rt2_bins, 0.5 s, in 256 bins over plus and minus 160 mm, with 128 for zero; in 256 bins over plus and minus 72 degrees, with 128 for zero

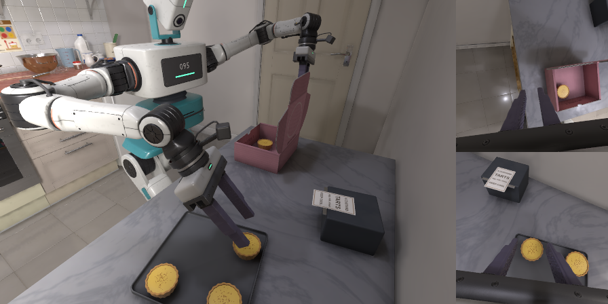R 642 -344 876, 52 23 -82, 40 -92 0, 65. L 511 278 986, 10 -25 -96, 7 -96 26, 27. Base. Camera 811 -626 1242, -52 70 -50, 81 59 -1

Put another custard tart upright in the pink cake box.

0 131 127 122 128 128 128 116 128 128 128 128 128 128 202 128 128 128
